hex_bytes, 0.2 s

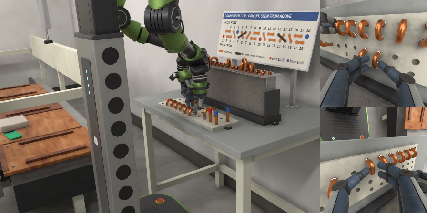R 115 466 1478, -24 86 44, -41 -50 76, 17, tips 0 -18 146, 12 17 146, -12 17 147. L 116 468 1633, 20 91 -37, -43 43 80, 17, tips 0 18 146, 12 -17 147, -12 -17 146. Base. Camera 522, -2 29 96, 100 7 0

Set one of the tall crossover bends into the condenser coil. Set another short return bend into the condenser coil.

80380280E800800800DCD800800800800800800800800800807807810800800800DD7800800800800800800800800800800800800
